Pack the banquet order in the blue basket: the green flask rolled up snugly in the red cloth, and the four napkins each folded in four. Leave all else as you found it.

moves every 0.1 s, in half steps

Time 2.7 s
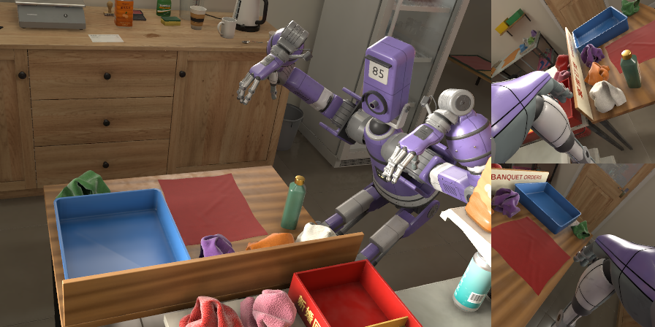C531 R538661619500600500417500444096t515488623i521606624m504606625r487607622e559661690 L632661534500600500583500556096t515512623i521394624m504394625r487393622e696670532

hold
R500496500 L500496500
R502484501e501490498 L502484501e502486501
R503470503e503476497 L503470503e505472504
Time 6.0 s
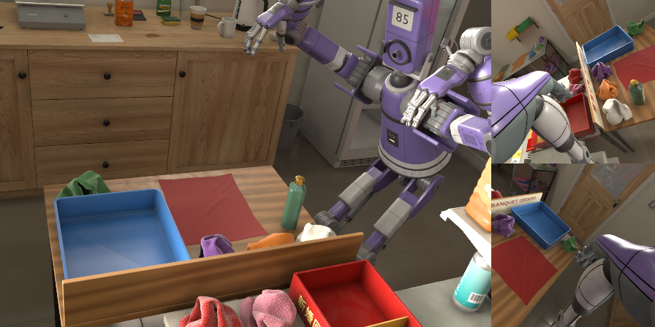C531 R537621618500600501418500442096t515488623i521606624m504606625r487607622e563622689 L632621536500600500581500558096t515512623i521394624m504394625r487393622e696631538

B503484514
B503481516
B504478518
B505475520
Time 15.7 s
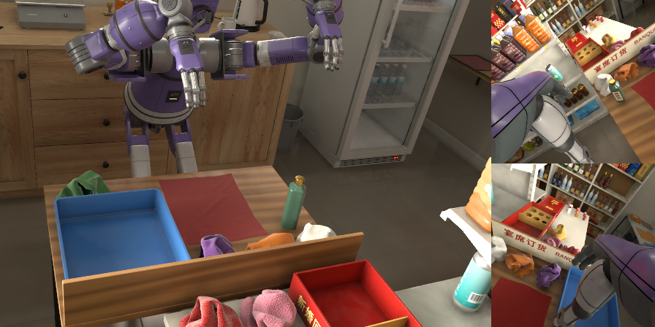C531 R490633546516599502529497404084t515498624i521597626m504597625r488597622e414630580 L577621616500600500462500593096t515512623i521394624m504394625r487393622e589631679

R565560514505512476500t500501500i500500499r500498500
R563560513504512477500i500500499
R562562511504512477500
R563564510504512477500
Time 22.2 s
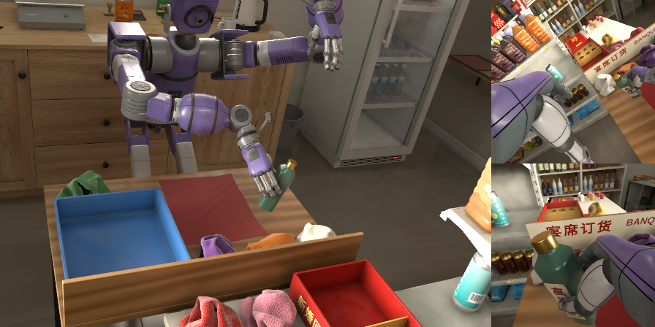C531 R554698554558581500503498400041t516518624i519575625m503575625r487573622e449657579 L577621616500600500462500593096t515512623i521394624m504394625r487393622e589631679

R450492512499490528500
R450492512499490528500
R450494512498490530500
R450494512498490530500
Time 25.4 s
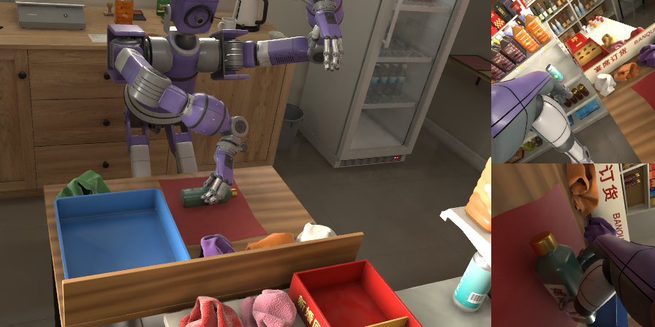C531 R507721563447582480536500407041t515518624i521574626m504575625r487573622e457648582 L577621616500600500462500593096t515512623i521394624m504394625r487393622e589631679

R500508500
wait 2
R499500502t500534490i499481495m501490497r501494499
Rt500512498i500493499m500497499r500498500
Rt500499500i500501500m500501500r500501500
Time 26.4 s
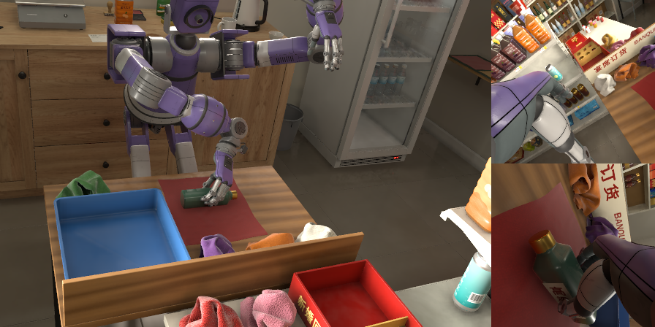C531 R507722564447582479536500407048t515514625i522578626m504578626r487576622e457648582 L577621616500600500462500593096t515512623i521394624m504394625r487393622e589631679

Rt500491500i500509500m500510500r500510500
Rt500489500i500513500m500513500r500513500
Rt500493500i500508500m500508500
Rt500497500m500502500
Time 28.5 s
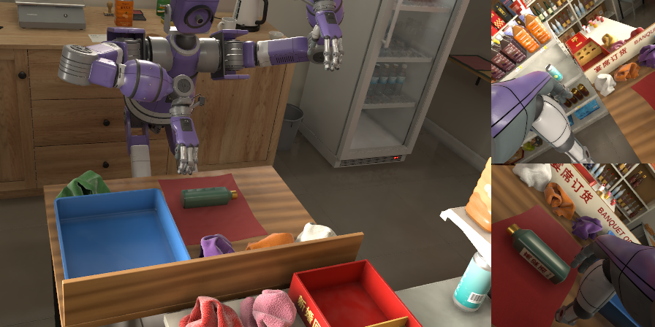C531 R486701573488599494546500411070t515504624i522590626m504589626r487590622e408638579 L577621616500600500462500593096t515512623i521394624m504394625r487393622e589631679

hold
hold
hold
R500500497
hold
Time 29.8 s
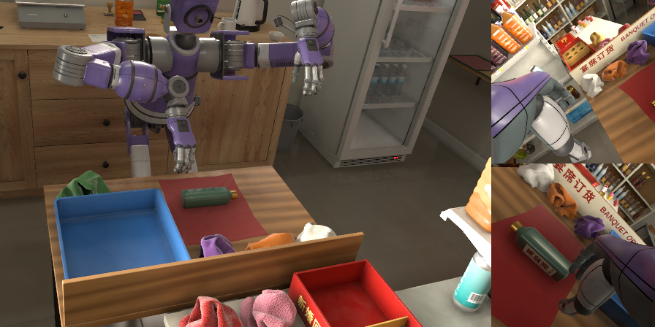C531 R484703574491599495548500412040t515519625i521575626m504573626r487574622e404639580 L565643607501600500467500594068t515495624i521413626m504412625r488411622e591638680

R492508506501496496500t500503500i500494500r500496500 L448586471499506502500t500488500i500511500m500512500r500512500
R493510508502496494500i500497499m500499499 L449586474500506500500t500489500i500511500m500512500r500512500
R493510508t501507499i500493499m500497499 L452584476500506500500t500490500i500511500m500511500r500511500
R493512508503496497500t500502500i500499500m500499500 L449584477500508500500t500492500i500506500m500505500r500505500
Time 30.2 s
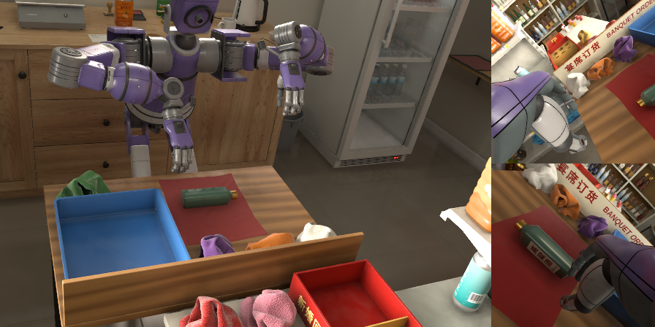C531 R483705576494600496551500414030t515524624i521569625m504570625r487570622e400642580 L555660601500600500471500596039t515481624i521427626m504427625r488427622e592644677

R493512508503496497500 L450582478499506502500t500498500i500504500m500504500r500504500
R494512510504496495500 L452580479499506502500t500497500
R494512510 L453578481500506500500t500494499i500506499m500503500
R495512509503498497500t500499500 L453578483500506500500t500498500i500501500m500501500
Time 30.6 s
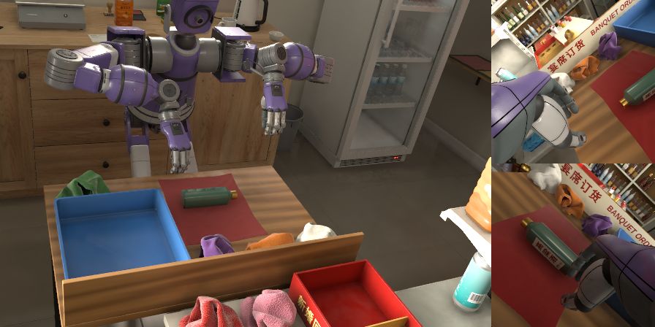C531 R481707578497600498553500415029t515525625i521569626m504569625r487570622e397644581 L545677597500600500475500597029t515476624i521432625m504431625r488430622e591650671

R496512510501498498500 L448578489500504500500i500499500
R495514512500498497500 L444578494499504502500m500499500
R494516513500498497500 L442576500500504500500
R494518513501498498500 L439576503500504500500
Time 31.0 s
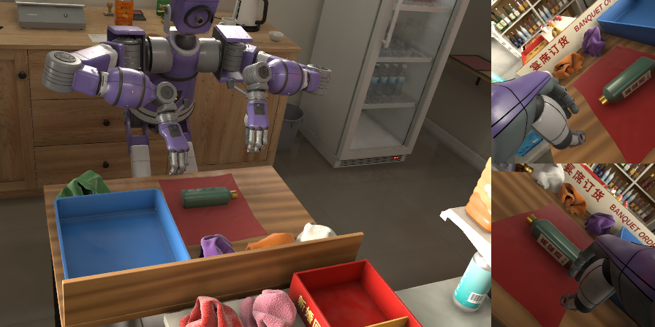C531 R480710580498600499554500416030t515524625i521569626m504569625r487570622e396646581 L534693595500600500478500598030t515475624i521431625m504431625r488430622e589657664

R494518513501498498500 L441572507500504500500e482534460
R495518512501498498500 L447570509500504500500e482534466
R495520512501498498500 L454564510500504500500e484534473
R496522510501498498500 L462560510500504500500
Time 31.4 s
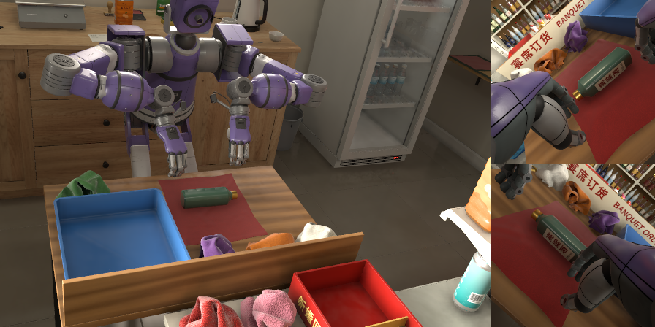C531 R480714582499600499555500416030t515524625i521569626m504569625r487570622e395648581 L523706597500600500481500598030t515475624i521431625m504430625r488430622e585665656

R496522507501498498500 L474554509
R498522506 L482548508499502502500
R498524506 L488544508
R499526504 L492540506
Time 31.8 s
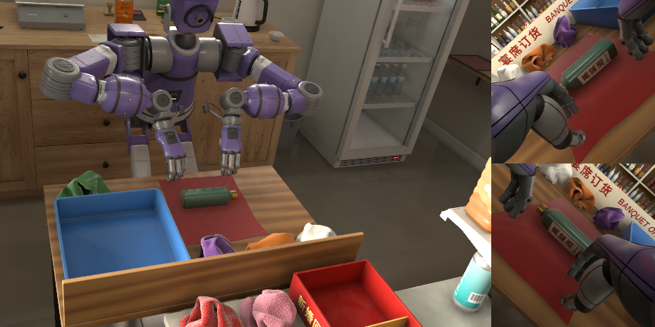C531 R479719584500600500556500417030t515524625i521569626m504569625r487570622e395652581 L518718599500600500482500598030t515476624i521431625m504430625r488430622e583672655

R497530503 L495536503
R499528502 L497528503
R500518500 L497518503
hold
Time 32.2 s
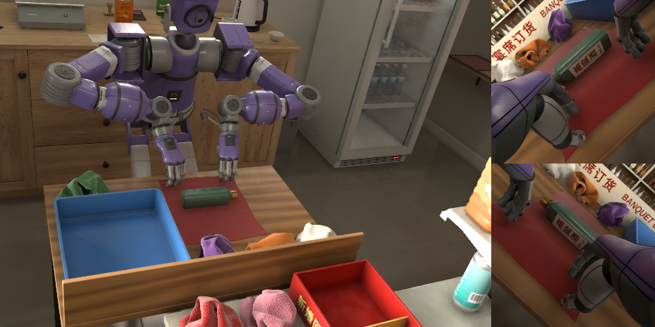C531 R479724584500600500556500417030t515524625i521569626m504569625r487570622e395655581 L517724600500600500483500598030t515476624i521431625m504430625r488430622e582675656

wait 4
R500500503
hold
R502500501
hold
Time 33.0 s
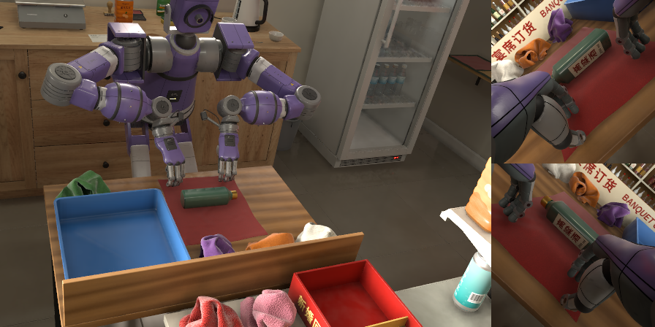C531 R479724585500600500556500417030t515524625i521569626m504569625r487570622e395655581 L517724600500600500482500598030t515476624i521431625m504430625r488430622e582676655

hold
R500502500 L500502500
R500506500 L501506498
R501508498 L501508498
R500508497 L500508500
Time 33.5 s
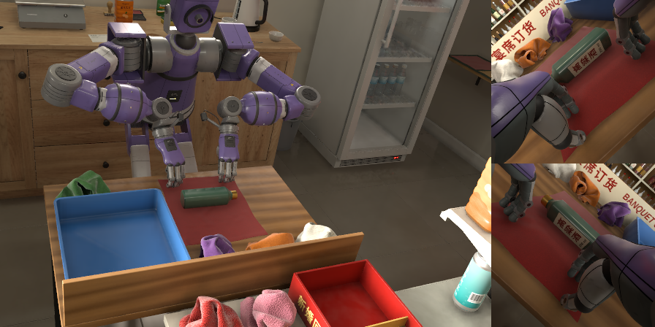C531 R479725585500600500556500417030t515524625i521569626m504569625r487570622e396656581 L517725599500600500482500598030t515476624i521431625m504430625r488430622e582676656

R500506497 L500506500
R500506497 L500506500e500496497
hold
R500502500
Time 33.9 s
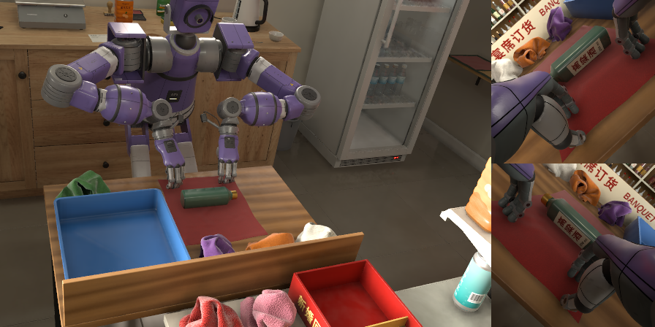C531 R479726584500600500556500417030t515524625i521569626m504569625r487570622e396656581 L517726599500600500482500598030t515475624i521431625m504431625r488430622e582676655

hold
hold
R501502498497500497500t500506500i500494500m500495500r500494500 L501504498497500497500t500495500i500505500m500505500r500505500
R503502497494500495500 L501504496494500498500
R501502496i500494500m500495500r500494499e500498500 L501504496t500494500i500505500m500505500r500505500
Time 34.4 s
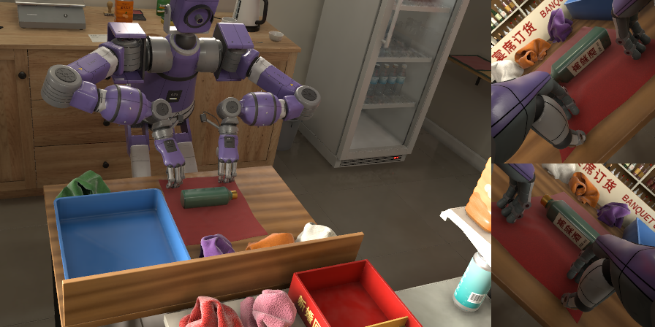C531 R479726584502600498556497417022t515527625i521565626m504566626r487565622e395657581 L517726599501600498483502598025t515474625i521434625m504434625r488434622e582676655

R502504494t500505500i500494500m500495500r500494499 L502504494497500500500t500494500i500505500m500505500r500505500
R504504493t500505500i500494500m500495500r500494500 L504506493t500493500i500505500m500505500r500505500
R504504493t500505500i500494500m500494500 L504506490t500493499i500506500m500505500r500505500
R504504493t500506500i500494500m500494500r500495500 L502506491t500492499i500506500m500505500r500505500
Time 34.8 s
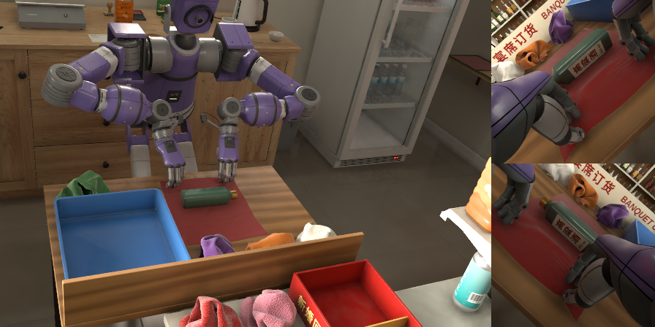C531 R480726583502600498556497417011t515533625i521558626m504559626r487558622e396656581 L517726598500600497483503598015t515471625i521440626m504440625r488440622e582676655

R504504493t500505500i500493500m500494500r500494500 L502506491t500492499i500506500m500505500r500505500
R504504493t500506500i500493500m500494500r500494500 L502504491i500506500m500505500r500505500
Rt500506500i500492498m500494500r500494500 Lt501494500i500506500m500506500r500505500
R503504497t500506500m500494500r500494500 L501504496t500494500i500506499m500506500r500506500
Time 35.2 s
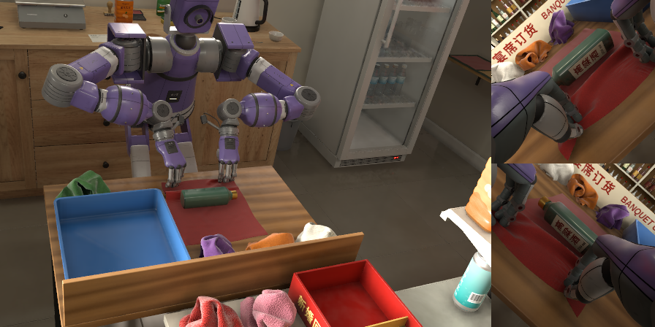C531 R480726582502600498556497417000t514538625i521550625m504553626r487552622e396656581 L517726597500600497483503598004t515465625i521447626m504446626r488446622e582676655

Rt501507499i500497499m500495499 Lt501494500i500506499m500506500r500506500
Rt501508499 Lt500492500m500505500r500505500
Rt502511496i499495498m500497498 Lt500491499
Rt504527488i498486494m501492496 L501506498t501488496i499505498m500503498
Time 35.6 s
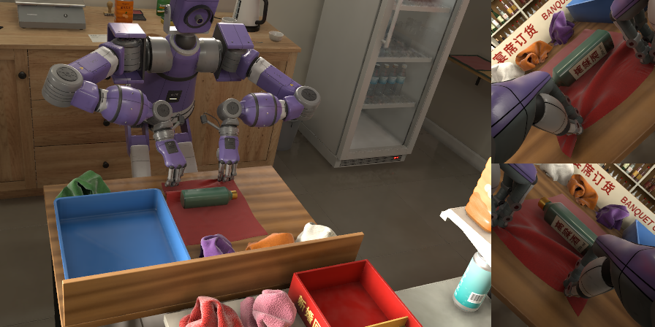C531 R481726582502600497556497417000t514540626i521548625m504548625r487547622e396656581 L517726597500600496483504598000t514463626i521452625m504451627r487453622e582676655

Rt506540477i497478488m501488493 Lt503471488i498514494m501509495
Rt507543474i497475486m501487493 Lt506457476i497522488m501513492
Lt507453472i497525486m502514492
Rm501487492
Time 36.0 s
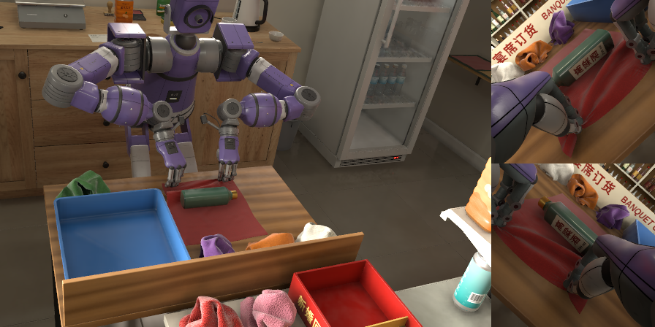C531 R481726582502600497556497417000t513546623i521547625m504548625r487547622e397656581 L517726596500600497483503598000t513460625i521453624m504452626r487453622e582676655

hold
hold
Rt508538476
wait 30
R501494496503500503500 L503496497504500501500
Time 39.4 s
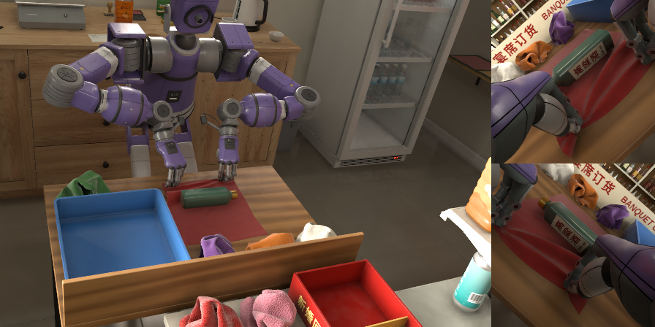C531 R481726582502600497556497417000t513546623i521547625m504548625r487547622e397656581 L517726596500600496483504598000t512459625i521454624m502452626r487453622e582676655

R502486494505500504500 L504488495507500501500
R504480493506500505500 L504482493507500501500
R504480493507500504500 L502482494507500501500t509463477
R504480493507500504500 L501480493509500502500t509465478m503514491
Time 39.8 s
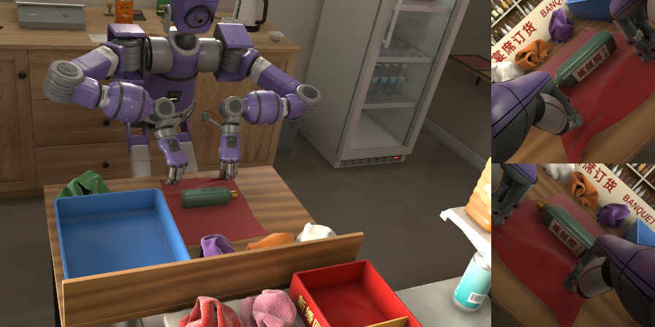C531 R481722581499600502556502417000t513546623i521547625m504548625r487547622e397653580 L518722595500600502482498598000t512451622i521456624m502452626r487453622e582674654

R504480493506500505500t502497501i500501500m500501500r500502500 L501480493509500502500i497521487
R503486497i501504501m499503500r500504500
Rt501497500m499503500 L501496498t503506502i500494502m501498499r500496500
Rt501508496i500496498m500499499 Lm500499499
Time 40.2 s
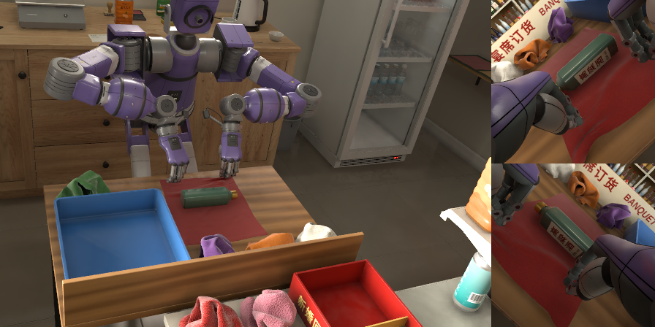C531 R481720580497600504556505417000t514543624i522552626m503551625r487551622e398650580 L518720595499600505482495598000t512452622i521452625m504449626r487451622e582672652

Rt501509496 Lt503503501i500497500m500500498
Rt501503499i500498500m500499500 Lt505486494i499509496m501506496
Rm500499500 Lt504484493m501507496
Lt503488494i499507497m500506497
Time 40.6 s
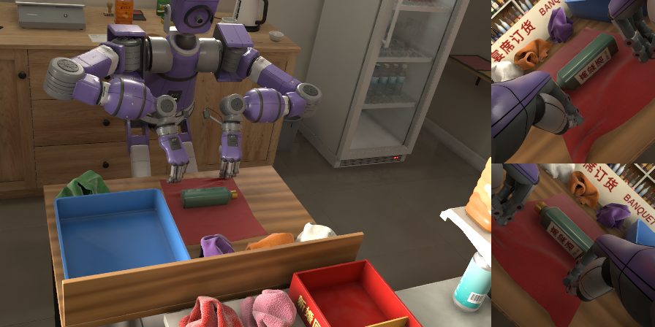C531 R481720580497600504556505417000t514543623i523551626m503551626r487551622e398650580 L518720595499600505482495598000t513450622i522453624m504448626r487449622e582672652

Ri499498499 Lt501499499i500501500m500503499
Rt501501500i499499500 Lt501505501i501497502m500501500
hold
Rt501502499 Lt500506501i501497501m499500500
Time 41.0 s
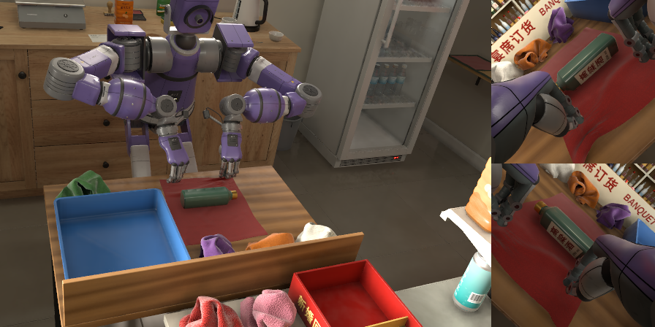C531 R481720580497600504556505417000t513543624i522551626m503550626r487551622e398650580 L518720595499600505482495598000t512453622i523452625m503449626r487449622e582672652

Rt501503499m501499499 Lt500504501
Lt500504500
Rt501504499i500498499 Lt500503500
Lt500502500
R497498497t501502500i500499500m501500500r500501500 L500498500500504500500t500503501m500499500r500498500
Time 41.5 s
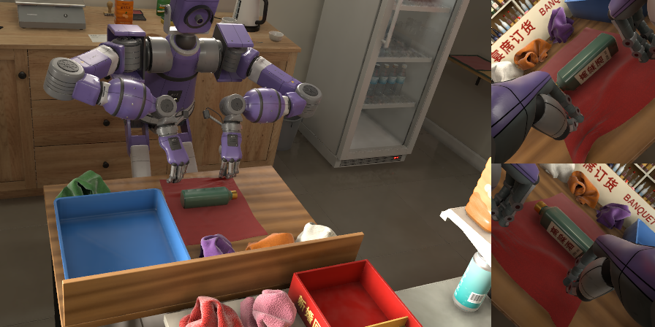C531 R481720580497600504556505417000t514543623i522551626m504551625r487551622e398650580 L518720595499600505482495598000t512454621i523450626m502449626r487449622e582672652

R487492491498496499500t500487502i502513503m500512502r499515503 L494496500498516499500t500516504i502488503m499488502r499486502
R479486484498494499500t500465503i502532503m499530503r498535502 L492492501497528500500t500535504i503470504m499469503r499474502
R475482483497494497500t500455500i500542500m500540500r500536500 L489492501497532500500t500542501i502463501m499463500r500466500e511484515
R473480482497494497500i499530497m500529498r502524498 L490492499497532500500t501530499i498473499m501477498r501476498
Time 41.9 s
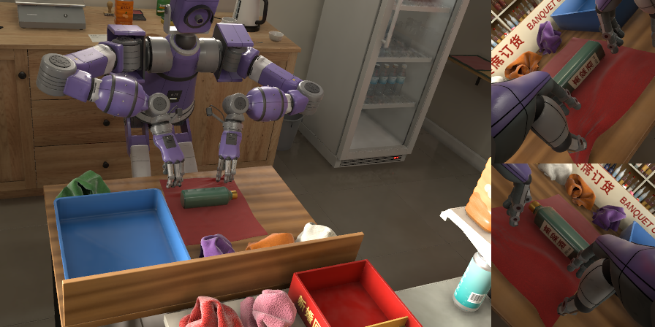C531 R477717577498600503559503419065t514506626i524588628m504585628r486586624e392649583 L517719595500600503501497600058t512491625i526419629m501415628r487418624e583670655

R475482483497494497500i497516496m500517497r502513498 L487494499497534500500i498483497m503487497
R476484485498494499500i498506498m500507499r501509498 L487496499497534500500i497490497r500493499
R479484484498494499500t501499500i498502499m500504499r500506499 L487496499496532502500t501501500i498493497
R479482484498494499500 L487496499496532502500
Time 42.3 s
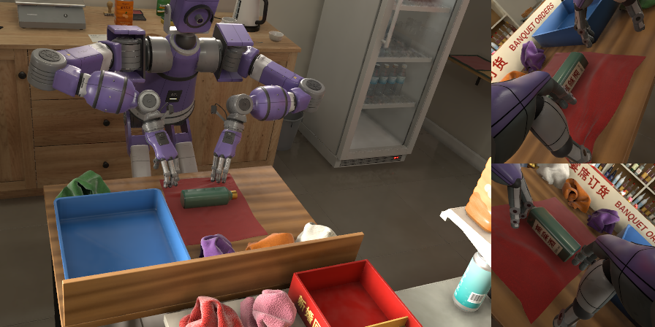C531 R472714574499600501562501422084t514497624i521597625m504596625r487597622e384648587 L514718594500600501525499597076t514499624i522409628m504408626r487408622e585668657

R481482486498494499500t501500500 L486498498497532500500
R482482487497494497500 L486500498499532502500t501499500i499500498m500500499
R482484487498496499500 L483500498499534502500
R484482488500496500500 L480500499500532500500e499488492
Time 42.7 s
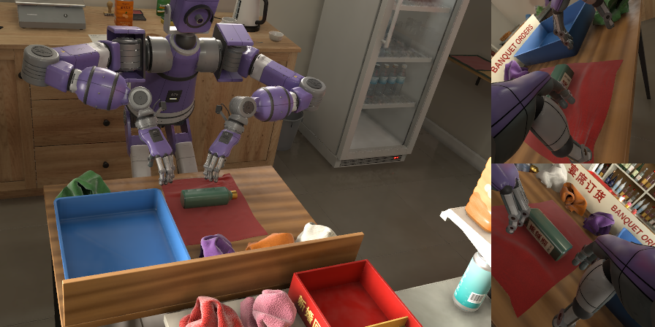C531 R469710571500600500565500424085t515497624i521596625m504597625r487598622e378648591 L511718594500600500547500588075t515498624i521409625m504408625r487408622e585668658

R482480487500494500500 L476502497500532500500
R482480487500494500500 L474504496500532500500
R482480487500494500500 L471504496499534502500
R484480488500496500500 L471504496499532502500
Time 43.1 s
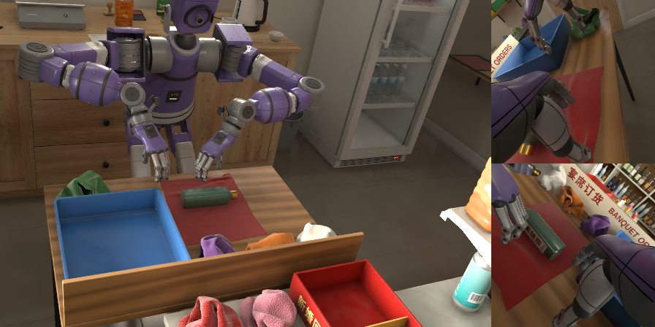C531 R465706568500600500568500427085t515497624i521596625m504597625r487598622e374647595 L505718593500600499566501575075t515498624i521409625m504408625r487408622e584666654

R485482490500496500500 L471506496500534500500
R488482490500494500500 L473506495500534500500
R489484491500494500500 L477506496500532500500
R491488492500496500500 L480506496500532500500
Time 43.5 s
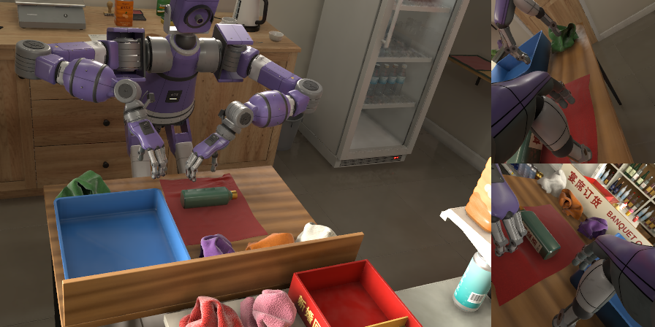C531 R463702567500600500571500430085t515497624i521596625m504597625r487598622e371647598 L500720593500600499582501557075t515498624i521409625m504408625r487408622e581666649

R491492495500496500500 L483508498499532502500e487500481
R495494496500494500500 L486508498499530502500e490498484
R497496497e496492505 L493508499500520500500
L496510499502512501500
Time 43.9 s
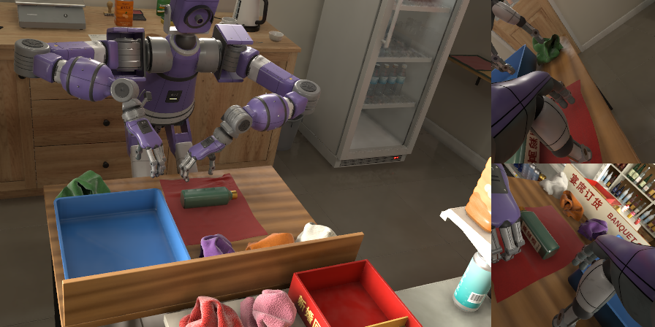C531 R461701566500600500573500432085t515497624i521596625m504597625r487598622e370646599 L497721592499600499591501542075t515498624i521409625m504408625r487408622e579666646

R500500500 L498512499
L498514499
L498514499
L497514500
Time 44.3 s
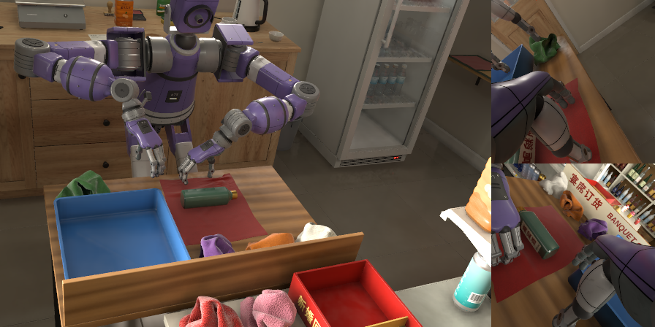C531 R462701566500600500573500432085t515497624i521596625m504597625r487598622e370646599 L497724592498600500591502540075t515498624i521409625m504408625r487408622e578668645

L497516500
L500516500
hold
hold
hold
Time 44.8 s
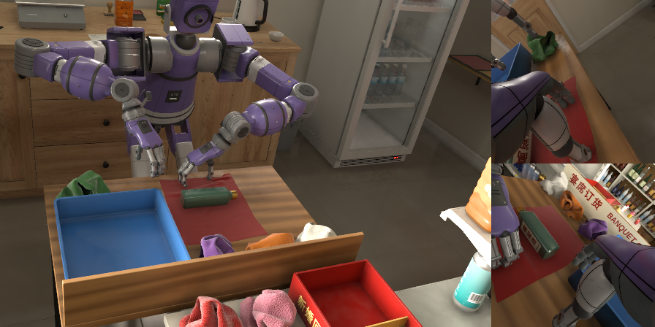C531 R462701566500600500573500432085t515497624i521596625m504597625r487598622e370646599 L497726592499600500591502541075t515498624i521409625m504408625r487408622e578669645

Lt500493500i500505500m500504500r500503500
Lt500488500i500511500m500510500r500508500
Lt500485500i500514500m500512500r500511500
L500504500500500500500t500486500i500513500m500512500r500511500
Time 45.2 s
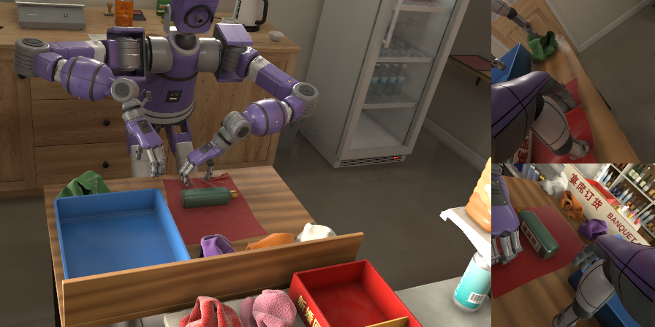C531 R462701566500600500573500432085t515497624i521596625m504597625r487598622e370646599 L497726592499600500591501541053t514488624i521421625m504418625r487417622e578669645

Lt501488500i500512500m500512500r500512500
Lt501490500i500511500m500512500r500512500
Lt501491500i500510500m500512500r500513500
Lt500491500i500504500m500505500r500506499
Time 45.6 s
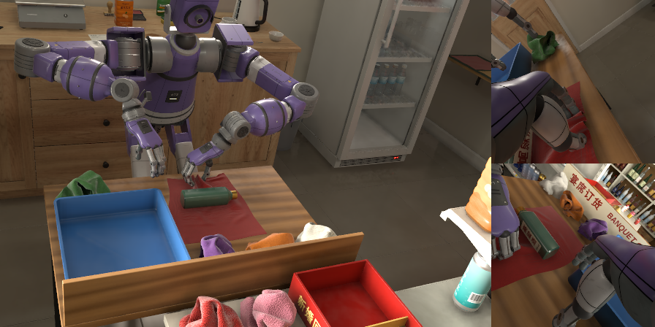C531 R462701566500600500573500432085t515497624i521596625m504597625r487598622e370646599 L497726592499600499591501541030t515478624i521434625m504433625r487433622e578669645

Lt500490500i500504500m500505500r500505499
Lt500499500m500501500r500506500
Lt501495499i500506499m500504499r500507500
Lt501491498i500507498m500505499r500507500
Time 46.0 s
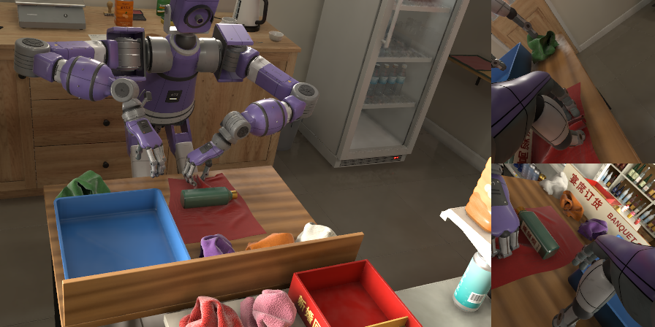C531 R462701566500600500573500432085t515497624i521596625m504597625r487598622e370646599 L497726592499600499591501541021t515474624i521439625m504437625r487440622e578669645

Lt501491498
Li500504500
Lt501496499i500503500m500502500r500502500
Lm500502500r500502500
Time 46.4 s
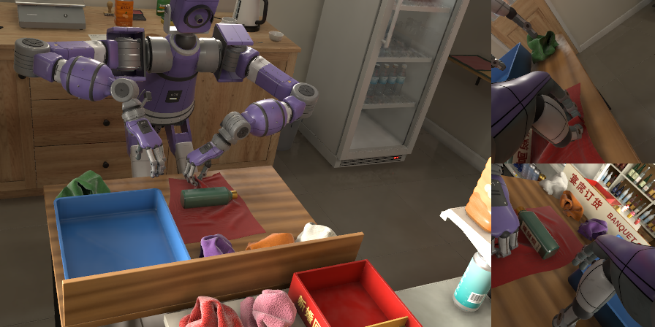C531 R461701566500600500573500432085t515497624i521596625m504597625r487598622e370646599 L497726592499600499591501541008t516466622i521445624m504441624r487444622e578669645

Lt500499500r500503500
Lt500501501
Lt500502501i500500501
Lt500503501i500499501m500501501r500501500
Lt500500501i500501500
Lt500494499i500503499m500503500r500502500
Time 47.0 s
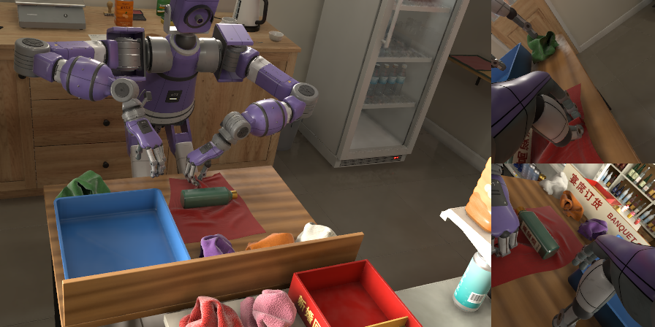C531 R462701566500600500573500432085t515497624i521596625m504597625r487598622e370646599 L497726592498600499591502541007t516466623i521446624m504443625r487446622e578669645

Lt501490497i500506498m500504499
Lt501490497i500506499m500504499r501502500
Lr501502500
Li499505499m501502500r500502500
